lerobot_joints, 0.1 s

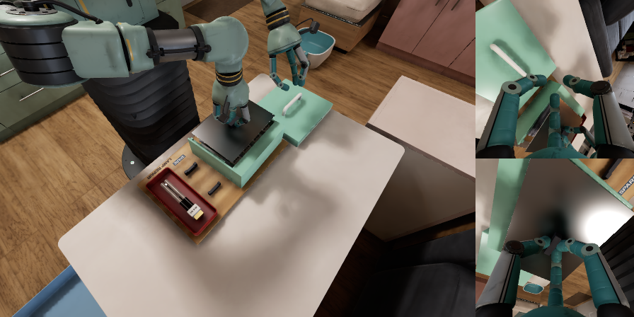R joints 102 7 -107 83 -101 88 44, 516 28 127, 0 4 -100, -100 -4 0, 7, tips 0 -15 145, 6 7 142, -6 7 142. L joints 102 51 -105 116 -138 68 50, 585 218 176, 60 -16 -79, 79 -5 61, 32, tips 0 24 147, 20 -12 147, -21 -12 147. Torso joints 275. Base. Camera 805 -278 610, -34 39 -86, 76 65 -1
{"right_j1.pos": 101.6, "right_j2.pos": 7.0, "right_j3.pos": -107.1, "right_j4.pos": 82.6, "right_j5.pos": -101.4, "right_j6.pos": 88.1, "right_j7.pos": 43.8, "right_grip.pos": 5, "right_thumb_x.pos": 0.0, "right_thumb_y.pos": -15.5, "right_thumb_z.pos": 145.5, "right_index_x.pos": 5.8, "right_index_y.pos": 7.1, "right_index_z.pos": 142.5, "right_middle_x.pos": -6.0, "right_middle_y.pos": 7.0, "right_middle_z.pos": 142.5, "left_j1.pos": 102.0, "left_j2.pos": 51.4, "left_j3.pos": -105.4, "left_j4.pos": 115.5, "left_j5.pos": -137.5, "left_j6.pos": 68.5, "left_j7.pos": 49.9, "left_grip.pos": 22, "left_thumb_x.pos": 0.0, "left_thumb_y.pos": 24.1, "left_thumb_z.pos": 146.7, "left_index_x.pos": 20.5, "left_index_y.pos": -11.7, "left_index_z.pos": 146.8, "left_middle_x.pos": -20.6, "left_middle_y.pos": -11.8, "left_middle_z.pos": 146.8, "t1.pos": 275.3, "forward.pos": 0.0, "left.pos": 0.0, "turn_left.pos": 0.0}

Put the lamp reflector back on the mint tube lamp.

{"right_j1.pos": 100.9, "right_j2.pos": 7.0, "right_j3.pos": -107.3, "right_j4.pos": 82.7, "right_j5.pos": -101.9, "right_j6.pos": 87.4, "right_j7.pos": 44.3, "right_grip.pos": 0, "right_thumb_x.pos": 0.0, "right_thumb_y.pos": 1.2, "right_thumb_z.pos": 136.5, "right_index_x.pos": -6.2, "right_index_y.pos": -4.7, "right_index_z.pos": 132.5, "right_middle_x.pos": 6.1, "right_middle_y.pos": -4.8, "right_middle_z.pos": 132.5, "left_j1.pos": 101.9, "left_j2.pos": 51.5, "left_j3.pos": -105.4, "left_j4.pos": 115.5, "left_j5.pos": -137.5, "left_j6.pos": 68.4, "left_j7.pos": 49.9, "left_grip.pos": 22, "left_thumb_x.pos": 0.0, "left_thumb_y.pos": 24.2, "left_thumb_z.pos": 146.7, "left_index_x.pos": 20.4, "left_index_y.pos": -12.3, "left_index_z.pos": 147.2, "left_middle_x.pos": -20.5, "left_middle_y.pos": -11.9, "left_middle_z.pos": 147.2, "t1.pos": 275.3, "forward.pos": 0.0, "left.pos": 0.0, "turn_left.pos": 0.0}
